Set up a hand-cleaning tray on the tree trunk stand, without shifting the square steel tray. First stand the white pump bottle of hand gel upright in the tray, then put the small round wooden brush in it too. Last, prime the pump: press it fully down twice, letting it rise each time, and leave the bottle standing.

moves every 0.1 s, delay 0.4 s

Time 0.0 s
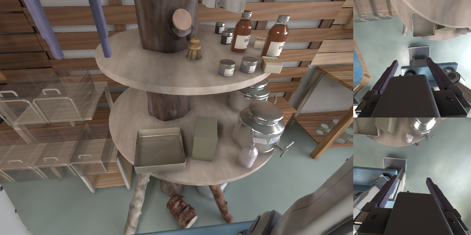C541 R590532315500600500599500510080e546505269 L454532332500600500599500510080e451506269

hold
L509505502500501499500
L523513504501504499500
L539522506501507498500
L550529507501509497500
L556534507501509496500
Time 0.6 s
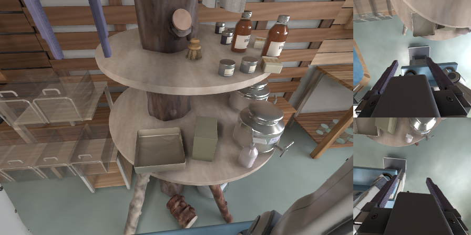C541 R590532315500600500599500510080e546505269 L454532332500600500599500510080e451506269

L559536507501509496500
L560537507502509496500
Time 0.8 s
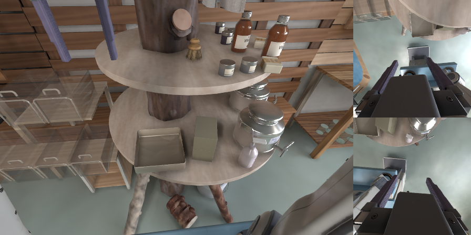C541 R590532315500600500599500510080e546505269 L458534333501600500600499508080e451506269

L560537507502510495500
L559538506502510495500
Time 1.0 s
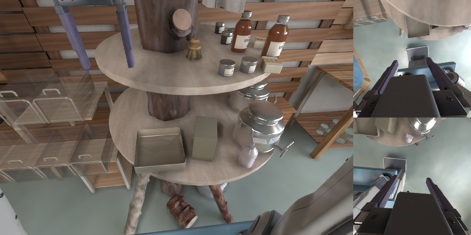C541 R590532315500600500599500510080e546505269 L466539334502600501600498503080e452506268

L559538505502510495500
L559539504503509495500
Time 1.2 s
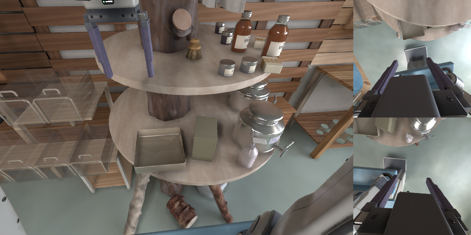C541 R590532315500600500599500510080e546505269 L476545336504600501600496498080e453506268

L559539503503509495500
L558540502504509495500
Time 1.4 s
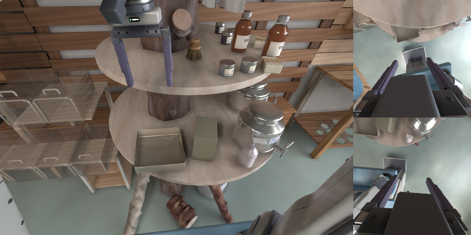C541 R590532315500600500599500510080e546505269 L486551337507600502599494492080e455506269

L557541501504510495500
L556542499505510494500
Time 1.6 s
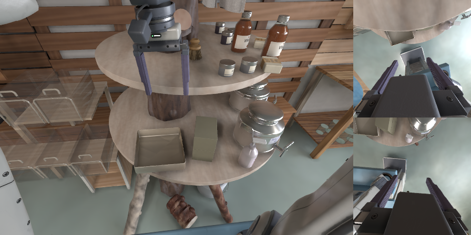C541 R590532315500600500599500510080e546505269 L496558338509600503599491486080e457506271

L555543497505510494500
L554544496506509493500
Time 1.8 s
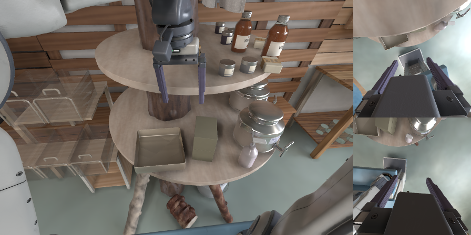C541 R590532315500600500599500510080e546505269 L506564338512599504598489481080e460507272

L553547497506509492500
L551549499507510491500
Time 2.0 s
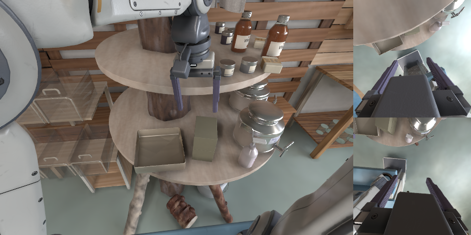C541 R590532315500600500599500510080e546505269 L515571339515599505596487475080e463508274

L548551502508511489500
L545553506509511488500
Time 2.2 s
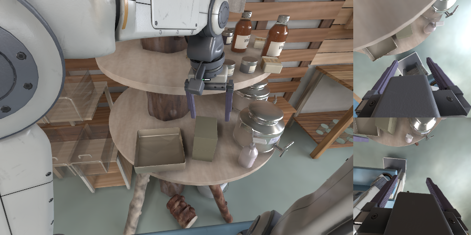C541 R590532315500600500599500510080e546505269 L524579338518598507594485469080e466509276

L542554510510511488500
L539555514512510489500
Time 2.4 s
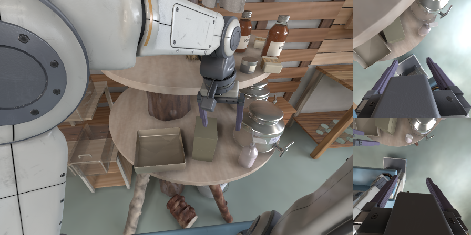C541 R590532315500600500599500510080e546505269 L533587338523597510592482464080e469510277

L536556516515509491500
L532556514518508493500
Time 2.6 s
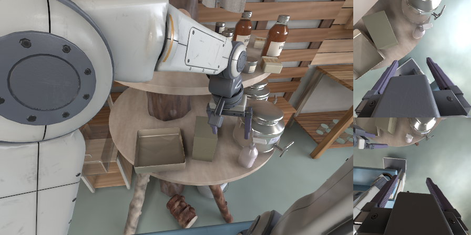C541 R590532315500600500599500510080e546505269 L541595338529595512588478457080e473512279

L528554510520507495500
L523546507520505497500
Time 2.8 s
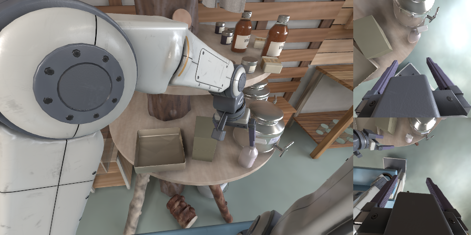C541 R590532315500600500599500510080e546505269 L548604340536592515583475451080e477514282

L517536505518504498500
L511523503513502499500
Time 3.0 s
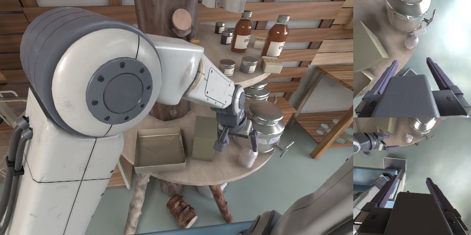C541 R590532315500600500599500510080e546505269 L554614342542588521579475444080e481517285

hold
hold
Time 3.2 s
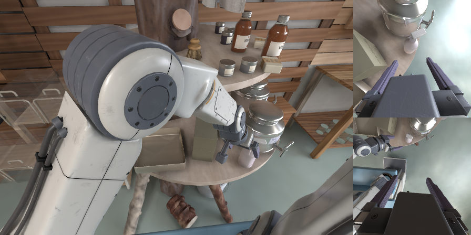C541 R590532315500600500599500510080e546505269 L559623344545584529576480439080e487521288

hold
hold
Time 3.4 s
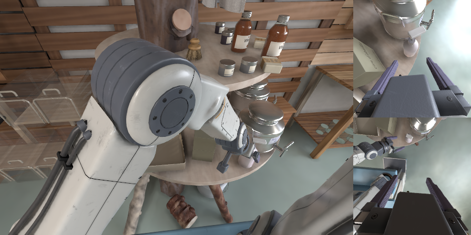C541 R590532315500600500599500510080e546505269 L562629344546581536575486435080e491524289

L506509506505501499500
L512518513511502499500
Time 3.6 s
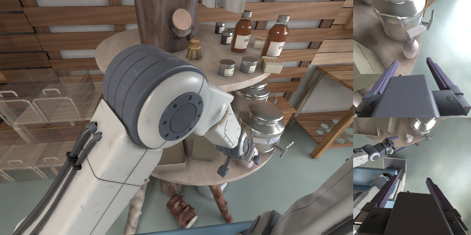C541 R590532315500600500599500510080e546505269 L563630345547579539575488434080e493526289

L518531518515502499500
L520538522516501499500
L523533524513500498500
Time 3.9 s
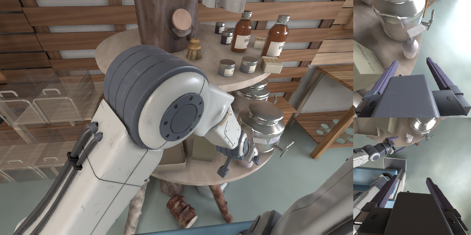C541 R590532315500600500599500510080e546505269 L563631345547579539575488434080e494526289

L524524526509500498500
L523515525505500498500
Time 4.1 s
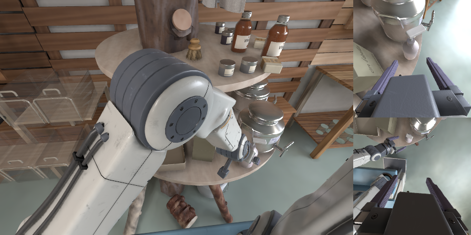C541 R590532315500600500599500510080e546505270 L564633346548577542574491433080e496528290

L519511521502500498500
L514510515
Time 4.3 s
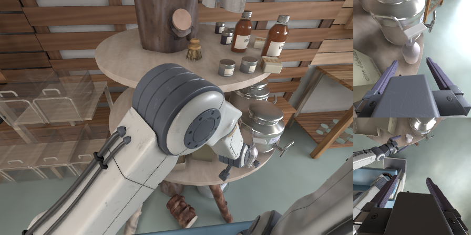C541 R590532315500600500599500510080e546505269 L568639350549573549573496432080e501534293

L509509510
L505507505
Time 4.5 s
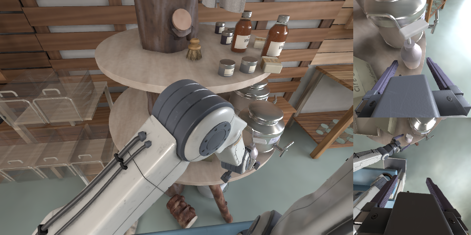C541 R590532315500600500599500510080e546505269 L571644354549569553573500432080e505540295

hold
hold
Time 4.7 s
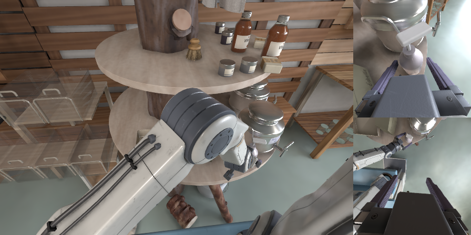C541 R590532315500600500599500510080e546505269 L575646358550567554573500432080e507544297

L500500500500500500496
hold
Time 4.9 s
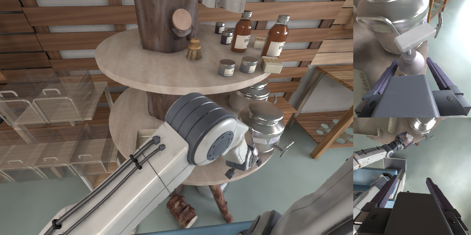C541 R590532315500600500599500510080e546505269 L577647360550567554573500432080e508547298

L500500500500500500496
hold
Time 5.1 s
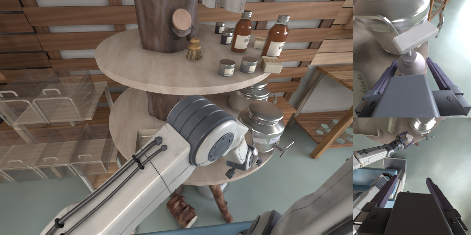C541 R590532315500600500599500510080e546505269 L577648361551567554573500432080e508548299

L500499500500500500496
hold
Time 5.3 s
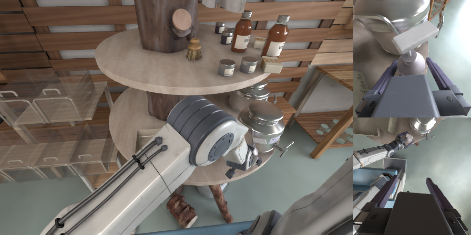C541 R590532315500600500599500510080e546505269 L577648361551567554573500432076e508548299

L500499500500500500496
L500500500
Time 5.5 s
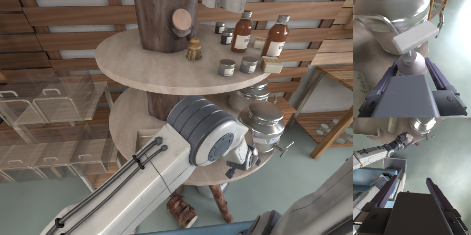C541 R590532315500600500599500510080e546505269 L577648361551567554573500432072e508548299

L500500500500500500496
hold
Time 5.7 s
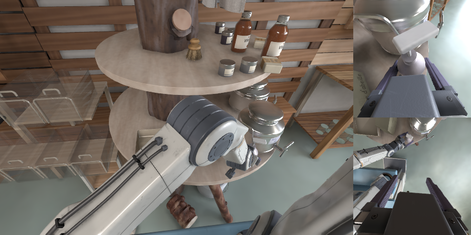C541 R590532315500600500599500510080e546505269 L577648361551567554573500432068e508548299

L500500500500500500496
hold
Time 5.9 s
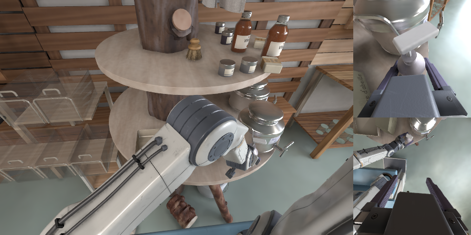C541 R590532315500600500599500510080e546505269 L577648361551567554573500432064e508548299

L500500500500500500496
hold
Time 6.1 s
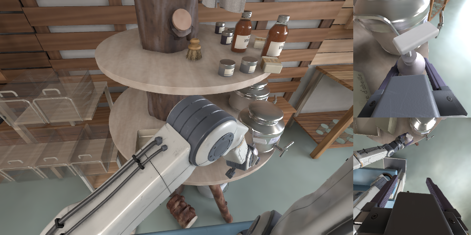C541 R590532315500600500599500510080e546505269 L577648361551567554573500432060e508548299

hold
hold
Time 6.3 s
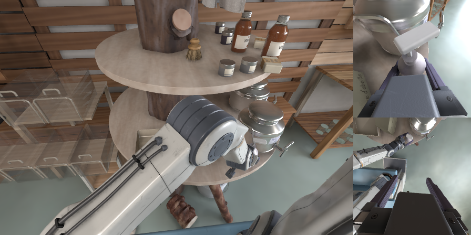C541 R590532315500600500599500510080e546505269 L577648361551567554573500432058e508548299

L497486498
L491473494500499500500
L477465487501497500500
L460468478500496500500
L448477473500495500500
L441482471500494500500
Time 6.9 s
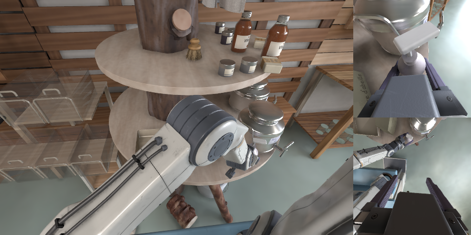C541 R590532315500600500599500510080e546505269 L577648360550567554573500432058e508548298

L438487474500495500500
L436489480500496500500
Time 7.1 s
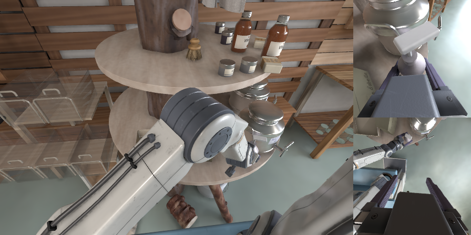C541 R590532315500600500599500510080e546505269 L575642359550567555574500433058e506542296

L434490489
L434490498500498500500
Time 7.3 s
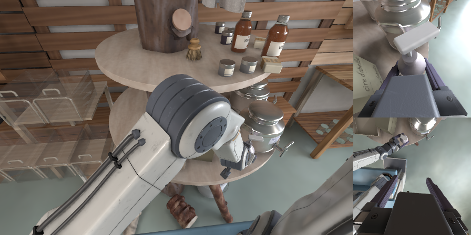C541 R590532315500600500599500510080e546505269 L567638355549567556576500435058e501535293

L434489505
L434489510
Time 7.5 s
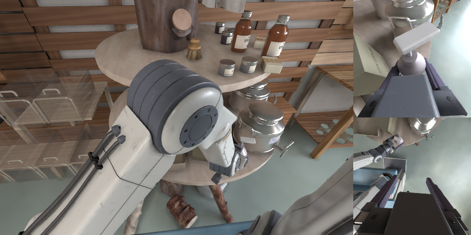C541 R590532315500600500599500510080e546505269 L557635350547567558578500437058e497529291

L435490516
L436492521
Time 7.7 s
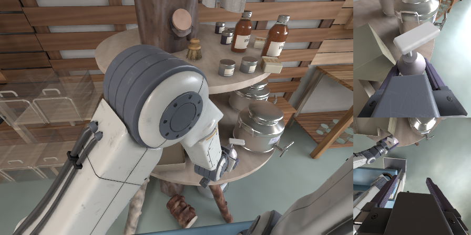C541 R590532315500600500599500510080e546505269 L546634347546567558579500438058e492525290

L440495528
L444498535
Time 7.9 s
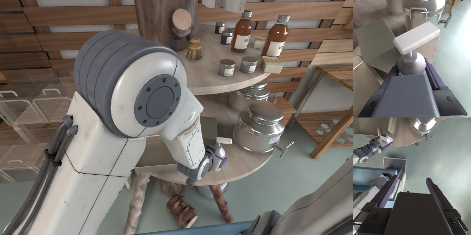C541 R590532315500600500599500510080e546505269 L535632348546567559579500439058e486522290

L450501543
L455504549
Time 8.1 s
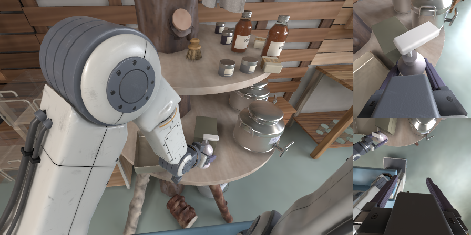C541 R590532315500600500599500510080e546505269 L524630350546567559579500439058e479519292

L460507553500501501500
L464510554
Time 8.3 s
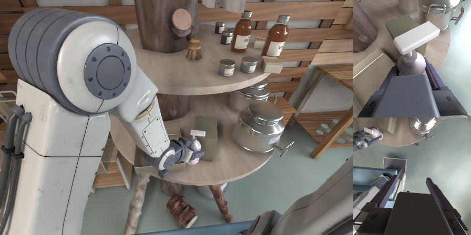C541 R590532315500600500599500510080e546505269 L514629354546567559579500439058e472518294

L471516547
L478520537
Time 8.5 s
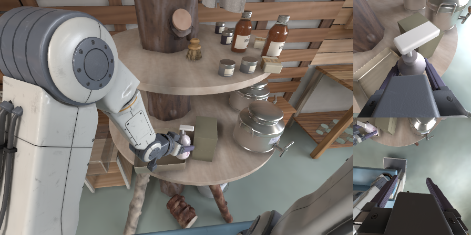C541 R590532315500600500599500510080e546505269 L505629361546567559579500439058e467518298

L487523522
L494522510
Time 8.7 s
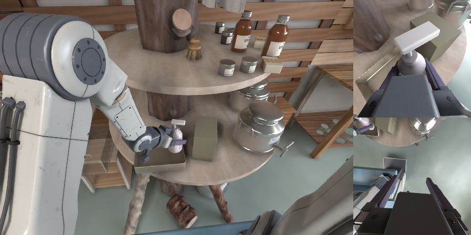C541 R590532315500600500599500510080e546505269 L499630369546567559579500439058e462521303

L498516503
hold
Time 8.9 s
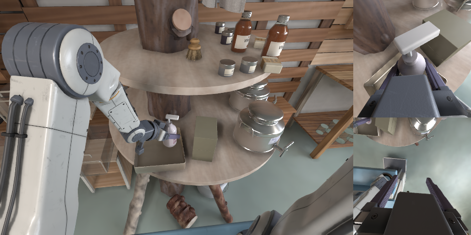C541 R590532315500600500599500510080e546505269 L493633378546567558579500438058e459524308

hold
hold
